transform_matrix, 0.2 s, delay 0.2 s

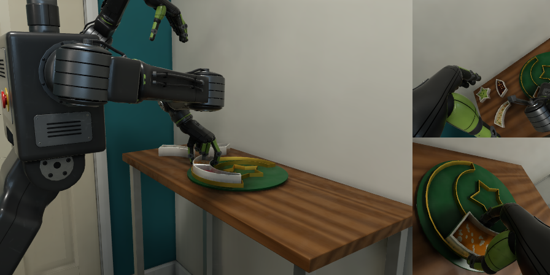R 478 83 39, 0 3 -100, 64 -77 -2, 53, tips 15 13 124, 24 81 125, 6 81 126, -10 43 56, -22 42 51. L 433 212 426, 0 0 -100, -100 0 0, 96, tips 15 12 123, 21 -106 124, 4 -106 125, -13 -107 122, -28 -104 102. Base. Camera -138 -883 360, 53 82 -21, 84 -55 0
right matrix: 0.768 0.640 0.004 0.478 0.640 -0.768 0.026 0.083 0.020 -0.018 -1.000 0.039; gripper: 0.053; thumb: 0.015 0.013 0.124; index: 0.024 0.081 0.125; middle: 0.006 0.081 0.126; ring: -0.010 0.043 0.056; little: -0.022 0.042 0.051
left matrix: 0.000 -1.000 -0.002 0.433 -1.000 0.000 -0.001 0.212 0.001 0.002 -1.000 0.426; gripper: 0.096; thumb: 0.015 0.012 0.123; index: 0.021 -0.106 0.124; middle: 0.004 -0.106 0.125; ring: -0.013 -0.107 0.122; little: -0.028 -0.104 0.102
base: 0.000 0.000 0.000

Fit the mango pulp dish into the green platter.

right matrix: 0.769 0.640 0.003 0.479 0.639 -0.768 0.030 0.084 0.022 -0.021 -1.000 0.039; gripper: 0.066; thumb: 0.015 0.003 0.124; index: 0.024 0.092 0.126; middle: 0.007 0.090 0.126; ring: -0.011 0.042 0.057
left matrix: 0.000 -1.000 -0.001 0.433 -1.000 0.000 0.000 0.212 0.000 0.001 -1.000 0.426
